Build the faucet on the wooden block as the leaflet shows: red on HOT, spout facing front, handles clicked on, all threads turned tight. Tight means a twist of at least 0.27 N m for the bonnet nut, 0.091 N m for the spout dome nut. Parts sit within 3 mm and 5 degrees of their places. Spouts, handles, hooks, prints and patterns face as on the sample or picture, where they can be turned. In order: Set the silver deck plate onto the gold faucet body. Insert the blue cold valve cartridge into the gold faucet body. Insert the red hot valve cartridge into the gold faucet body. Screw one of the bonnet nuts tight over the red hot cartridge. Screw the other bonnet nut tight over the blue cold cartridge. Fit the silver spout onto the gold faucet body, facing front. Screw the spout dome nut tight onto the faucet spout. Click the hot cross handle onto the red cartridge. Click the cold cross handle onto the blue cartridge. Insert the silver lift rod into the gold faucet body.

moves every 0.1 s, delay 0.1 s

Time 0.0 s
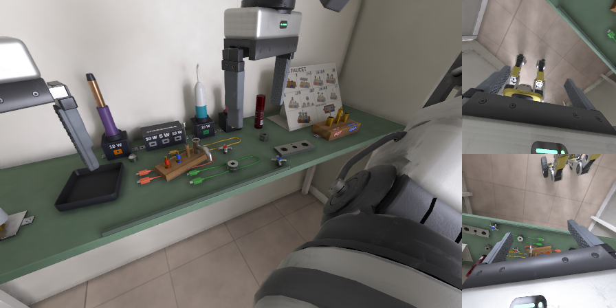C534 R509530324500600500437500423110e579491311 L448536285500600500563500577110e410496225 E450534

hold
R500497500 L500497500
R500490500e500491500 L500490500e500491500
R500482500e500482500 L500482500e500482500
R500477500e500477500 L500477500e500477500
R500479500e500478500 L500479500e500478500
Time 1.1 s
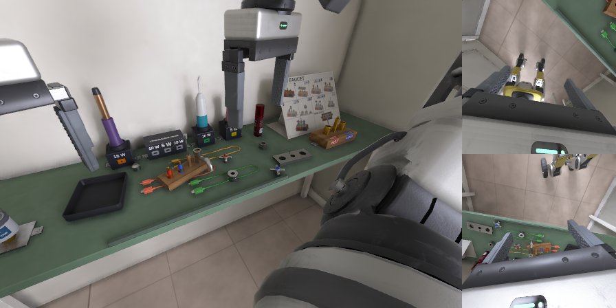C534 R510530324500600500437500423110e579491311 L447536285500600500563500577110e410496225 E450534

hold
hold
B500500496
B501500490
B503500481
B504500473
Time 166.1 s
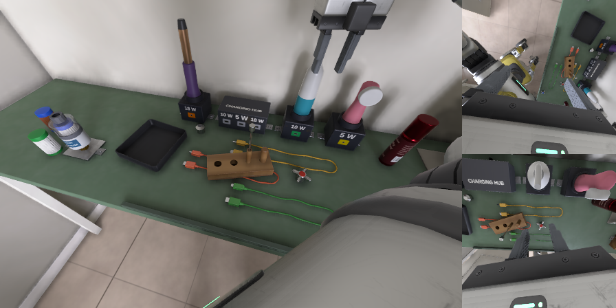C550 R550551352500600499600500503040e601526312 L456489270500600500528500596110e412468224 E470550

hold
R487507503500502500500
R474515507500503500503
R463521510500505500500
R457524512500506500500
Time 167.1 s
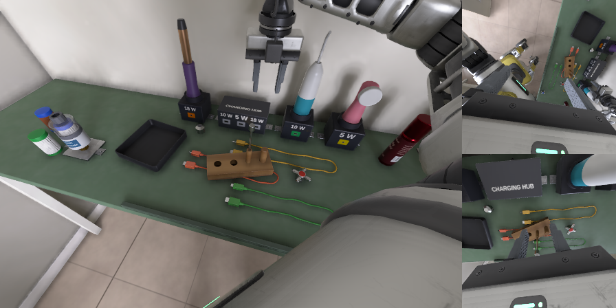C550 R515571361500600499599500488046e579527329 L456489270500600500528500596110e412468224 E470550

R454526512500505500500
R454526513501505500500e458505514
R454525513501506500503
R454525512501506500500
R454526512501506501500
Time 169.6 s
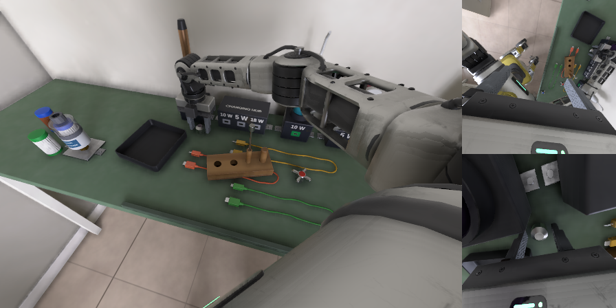C550 R471617375500600500595500469049e528546333 L456489270500600500528500596110e412468224 E470550

R500500500500500500460
R500500500500500500460
R500500500500500500465
hold
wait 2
R500487500
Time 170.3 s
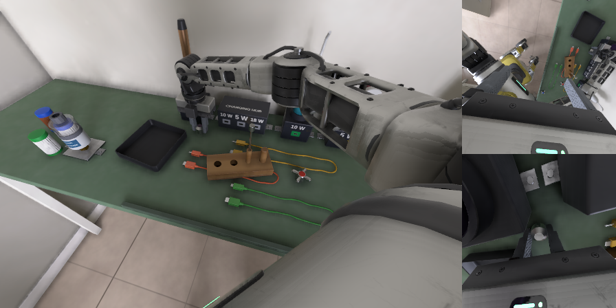C550 R471616374500600500595500469030e528546333 L456489270500600500528500596110e412468224 E470550

R500473499
R501460496
R502455492
R503452489
R503452487
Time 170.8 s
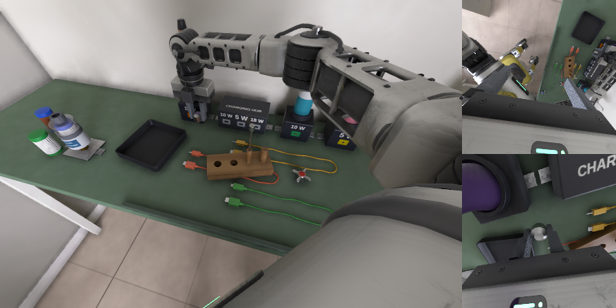C550 R472594371500600501595501469030e535537336 L456489270500600500528500596110e412468224 E470550

R503452486
R503452485
R503453486
R503454486
R503456487
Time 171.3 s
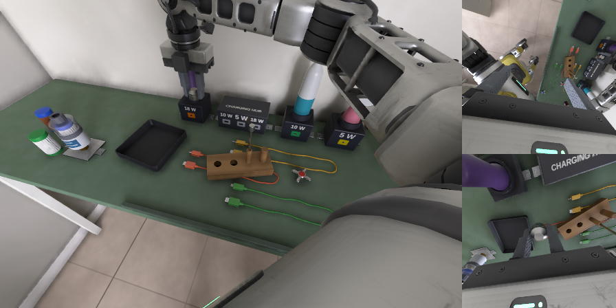C550 R473569363500600501595501469030e540526337 L456489270500600500528500596110e412468224 E470550

R503460488
R502468491
R501478493
R500489496
hold
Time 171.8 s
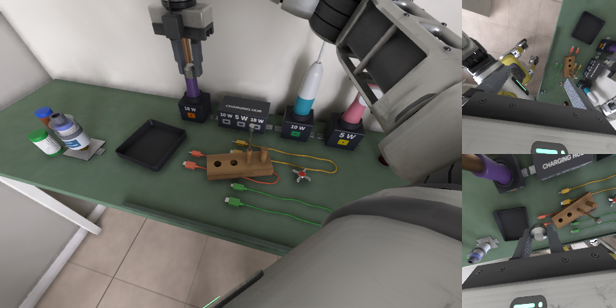C550 R474556360500600501595501469030e541519336 L456489270500600500528500596110e412468224 E470550

hold
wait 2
B500500499
B500500494
B499500485
B497500473
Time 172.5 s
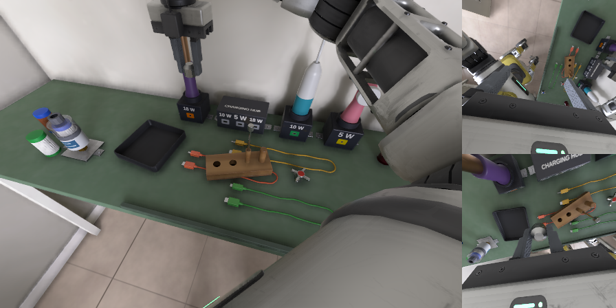C550 R474556360500600501595500469030e541519336 L456489270500600500528500596110e413468224 E470550

R502500501 B496500461
B495500451
L501500501 B495500443
R501499500 B494500436
B493501429
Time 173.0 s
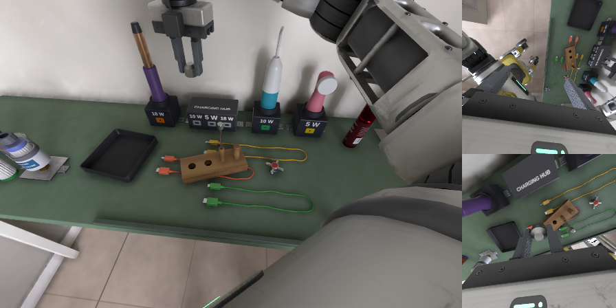C550 R475557360500600501595500469030e541519336 L456489271500600500528500596110e413468224 E470550

B493501424
B493501421
R500500500 B493500421
R500500500500501500500 B493500422
B493500424
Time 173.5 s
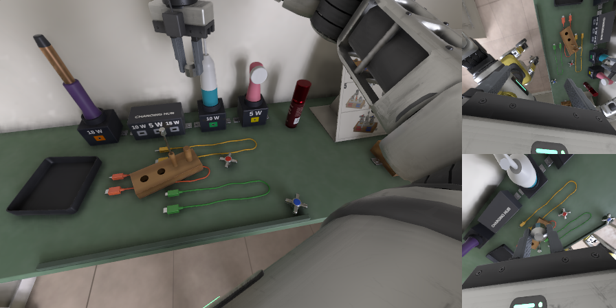C550 R475556360499600501595501468030e538519337 L456489271500600500528500596110e412468222 E470550

B493501427
B493501433
B494500440
B495500449
B497500458
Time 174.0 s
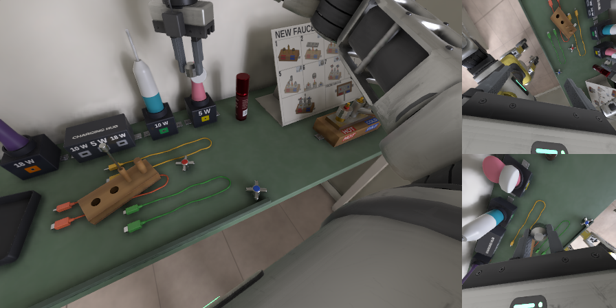C550 R475556360499600501595501468030e539519337 L456489271500600500528500596110e412468223 E470550

R499500500 B497500469
R498500499 L499500499 B498500480
R499500499500499500500 B499500491
R499500499
L499500500
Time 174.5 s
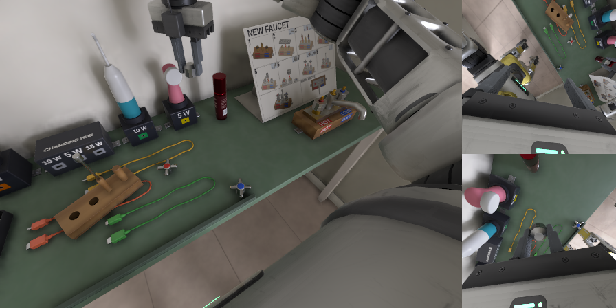C550 R474556360499600501595501469030e541519336 L456489270500600500528500596110e412468224 E470550

hold
R500499500
hold
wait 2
R512502503500495500500
R526504507500489500500
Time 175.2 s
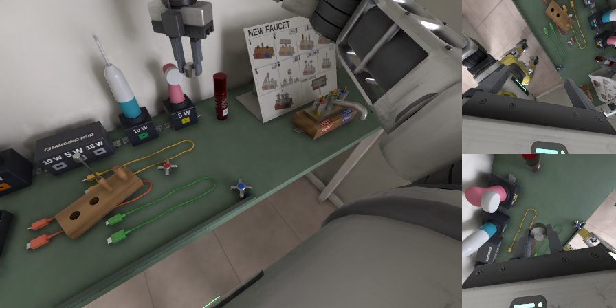C550 R476557360500600501596501472030e542520336 L456489270500600500528500596110e413468224 E470550

R538507511500485500500
R543508512500483500500
R545508512499481500500
R545508512499481500500
R546508512500481500500
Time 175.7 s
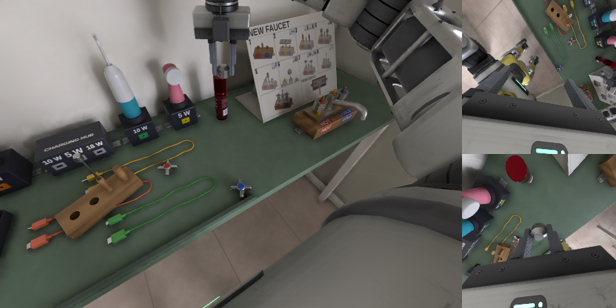C550 R501561367499600500600501507030e561523335 L456489270500600500528500596110e412468224 E470550

R546508513500481500500
R546508513500481500500
R545508512500481500500
R545507512500481500500
R545507512500481500500
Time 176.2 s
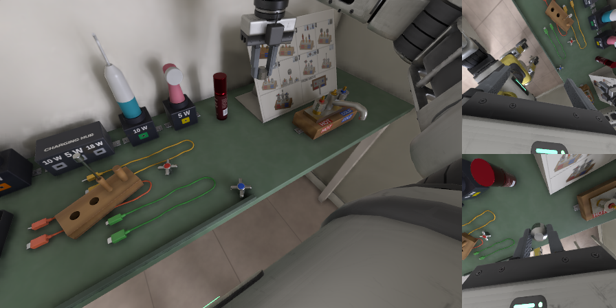C550 R525565374499600500591501541030e578527329 L456489270500600500528500596110e412468224 E470550

R545508513500481500500
R546508513500481500500
R546508513500480500500
R545508512500480500500
R545508512501481500500
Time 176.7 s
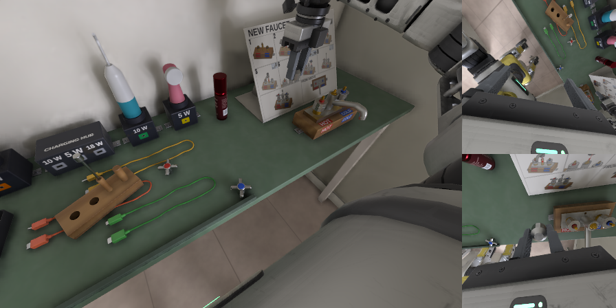C550 R547570380499600499574501568030e589529323 L456489270500600500528500596110e412468224 E470550

R545508513501481500500
R545508513500481500500
R545508512500481500500
R545508512500481500500
R543508512501481500500
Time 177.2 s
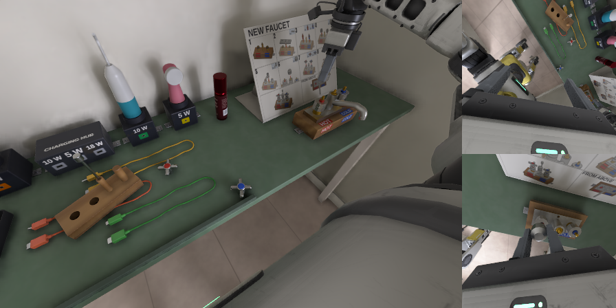C550 R571574387499600499546502589030e594530320 L456489270500600500528500596110e412468224 E470550

R535512510501485499500
R524515506500490499500
R512512503500494500500
R503507501
R500503500
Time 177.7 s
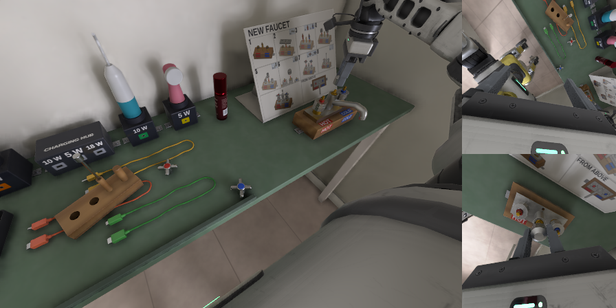C550 R583580390499600499531501595030e594531319 L456489270500600500528500596110e412468224 E470550

R499501500
hold
hold
R500500500
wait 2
R500503500
R501507500
R501510499
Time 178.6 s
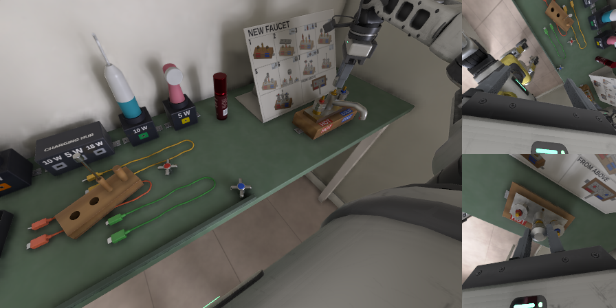C550 R582582390499600499531501595030e594531319 L456489270500600500528500596110e412468224 E470550

R501510500
R500510500
R500509500
hold
R500501500
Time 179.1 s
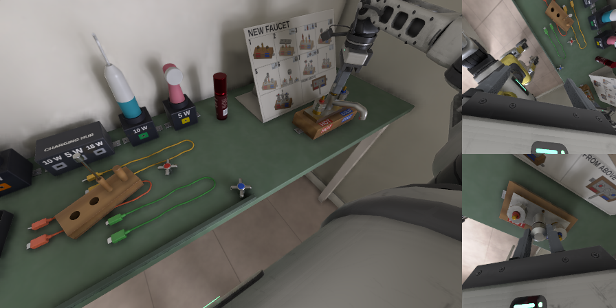C550 R583586390499600499531501595030e594532319 L456489270500600500528500596110e413468224 E470550

hold
hold
R500501500500522499500e501497500
R500501500500544499500
R500501500499552500500
R500501500499552499500
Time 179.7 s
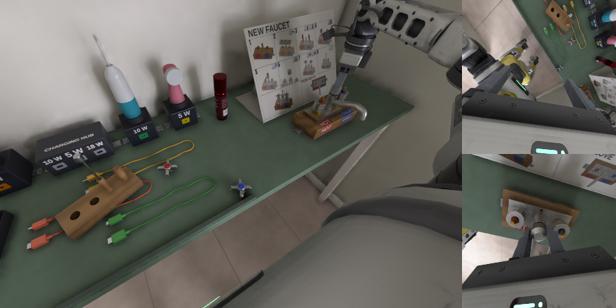C550 R583587390499600500566501575030e594532319 L456489270500600500528500596110e412468224 E470550

R500501500499553499500
R500501500499553499500
R500501500499553499500
R500501500499553499500
R500501500499553499500
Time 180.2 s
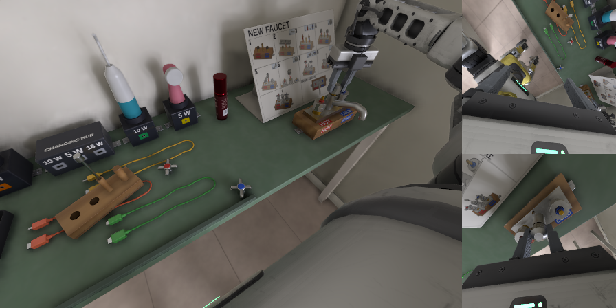C550 R583587390499600500599501488030e594532319 L456489270500600500528500596110e412468224 E470550

R500501500499553499500
R500501500499553499500e500497501
R500501500499553499500
R500501500499553499500
R500501500499553499500
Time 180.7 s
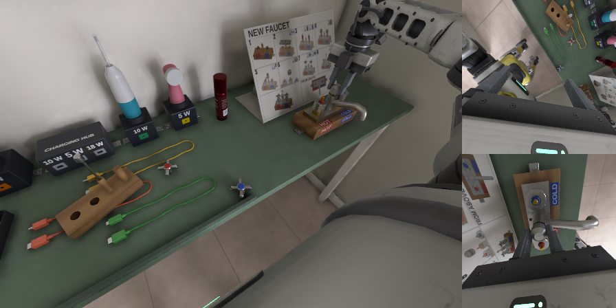C550 R583587390499600500545501411030e594532319 L456490270500600500528500596110e412468224 E470550

R500501500498553499500
R500501500498553499500
R500501500498553499500
R500501500498553500500
R500501500499553500500
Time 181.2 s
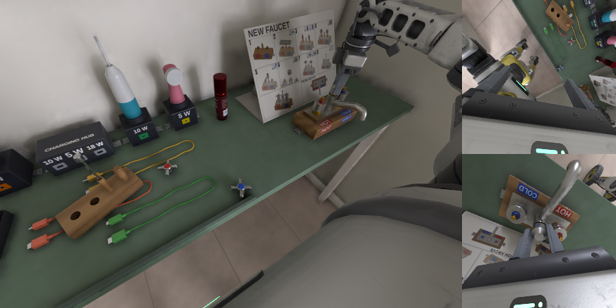C550 R583587390500600500452500412030e594533319 L456490270500600500528500596110e412468224 E470550

R500501500499549500500
R500501500499531500500
R500501500499512500500
hold
hold
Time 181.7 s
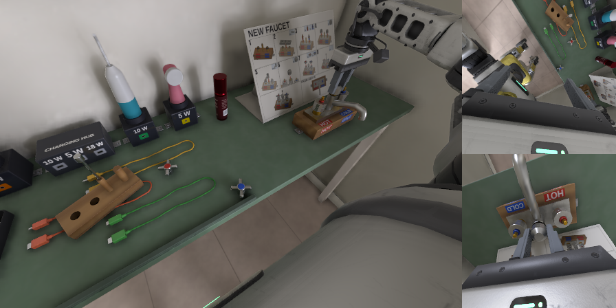C550 R583587390500600500412500453030e594533319 L456490270500600500528500596110e412468224 E470550

R500501500499479501510
R500500500499458501500
R500500500500449501500
R500500500500448500500e501496501
R500500500500448500500
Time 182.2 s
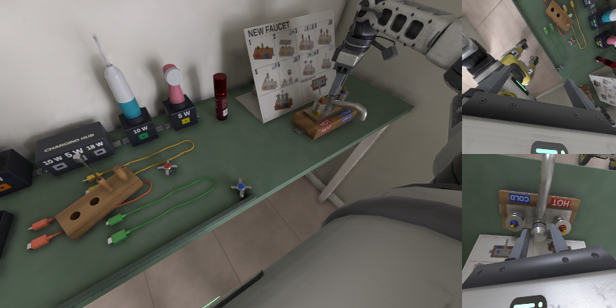C550 R583587390499600500452499412040e594532319 L456489270500600500528500596110e412468224 E470550

R500499500500448501500
R500500500500448501500
R500500500501449501500
R500500500501449501500
R500500500501448500500
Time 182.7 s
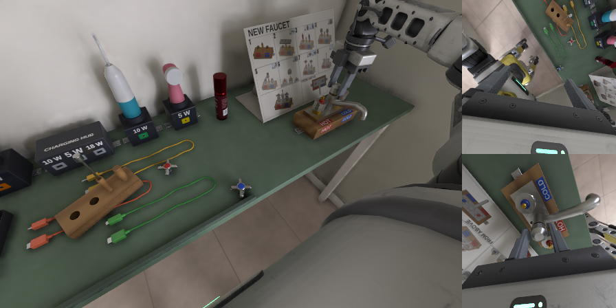C550 R583587390499600499544500410040e594532319 L456489270500600500528500596110e413468224 E470550

R500500500500448500500
R500500500500449500500
R500500500500449501500
R500500500501448501500
R500500500501448501500
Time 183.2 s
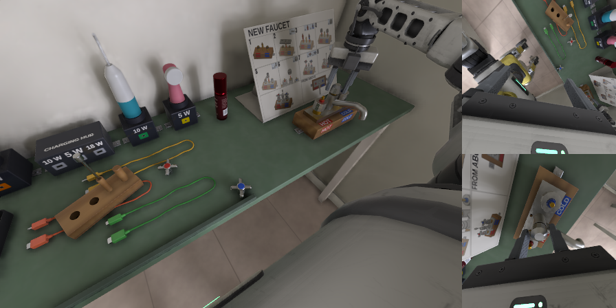C550 R583587390499600499600501493040e594532319 L456489270500600500528500596110e413468224 E470550

R500500500500448500500
R500500500500449500500
R500500500500449501500e500498501
R501500500500448501500
R500500500501448501500
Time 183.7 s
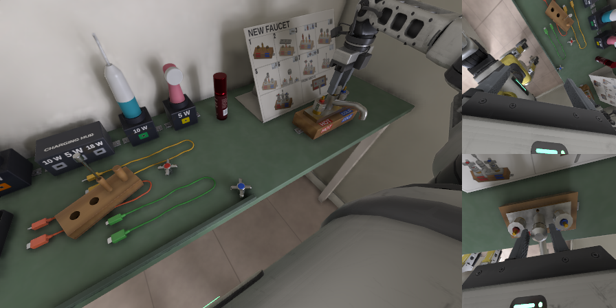C550 R583587390499600499563501577040e594532319 L456489270500600500528500596110e412468224 E470550

R499500500501448500500
R500500500500456500500
R500500500500493500500
R500500500500533500460
R500500500500553500500
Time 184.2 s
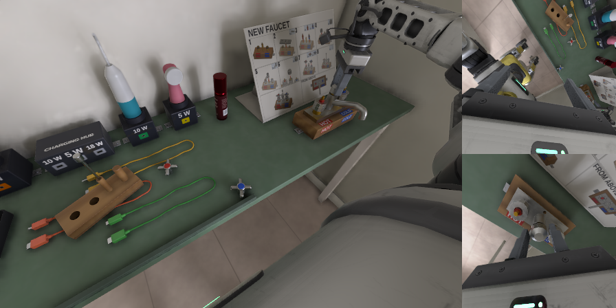C550 R583587390500600500526501597040e594532319 L456489270500600500528500596110e412468224 E470550

R500500500500556500500
R500500500499556499500e500497500
R500500500499557499500
R500500500500557500500
R500500500500557500500
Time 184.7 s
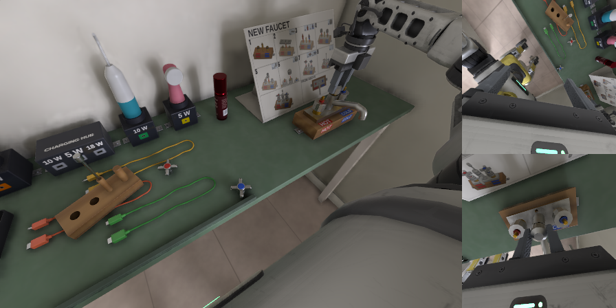C550 R583587390499600500599501517030e594532319 L456489270500600500528500596110e412468224 E470550

R500500500499557499500
R500500500499557499500
R500500500499556499500
R500500500499556499500
R500500500499557499500
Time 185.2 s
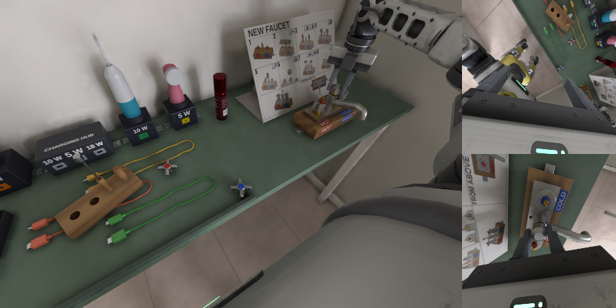C550 R583587390499600500572501431030e594532319 L456489270500600500528500596110e412468224 E470550

R500500500499557499500
R500500500498556499500
R500500500498556499500e498497503
R500500500498557499500
R500500500498557499500
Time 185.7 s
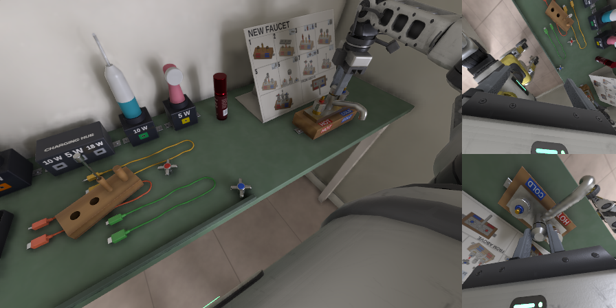C550 R583587390499600500476500403030e595532319 L456489270500600500528500596110e412468224 E470550

R500500500498557500500
R500500500499553500500
R500500500499533500500
R500500500499513500500
hold
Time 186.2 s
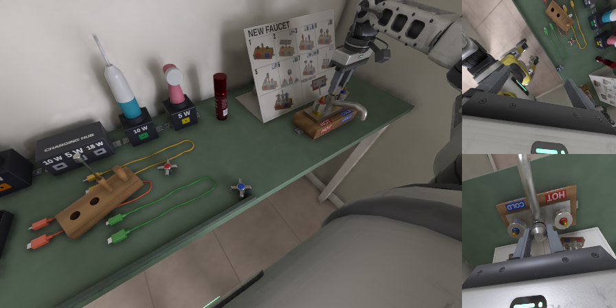C550 R583587390500600500413500451030e594532319 L456489270500600500528500596110e412468224 E470550

hold
R500500500500476501510
R500500500500453501500
R500500500499444501500
R500500500500444500500
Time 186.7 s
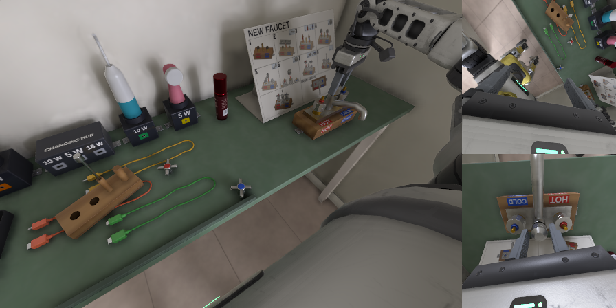C550 R583587390499600499450499414040e594532319 L456489270500600500528500596110e412468224 E470550

R500500500500443500500
R500500499500443501500
R500500500500443501500
R500500500501443501500e500497499
R500500500501443500500
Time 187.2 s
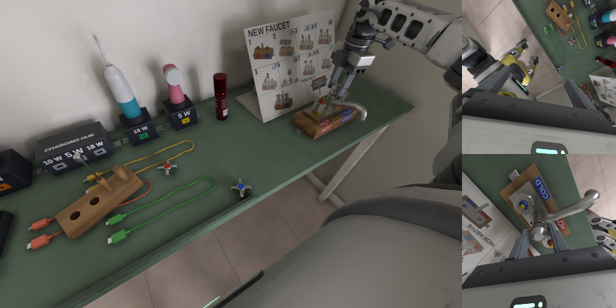C550 R583587390499600499540499408040e594532319 L456489270500600500528500596110e412468224 E470550

R500500500501444500500
R500500500500444501500
R500500500500443501500
R500500500501443501500
R500500500501443501500
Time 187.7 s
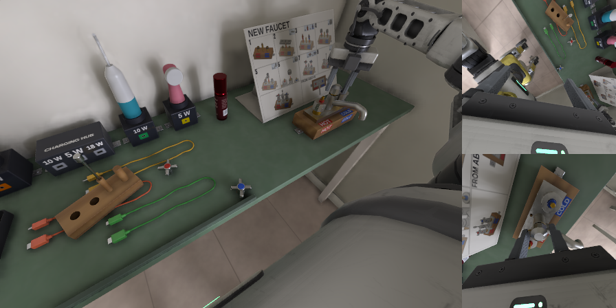C550 R583587390499600499599501489040e594532319 L456489270500600500528500596110e412468224 E470550

R500500500500444500500
R500500500500444500500
R500500500501443501500
R500500500501443501500
R500500500500443501500e500497501
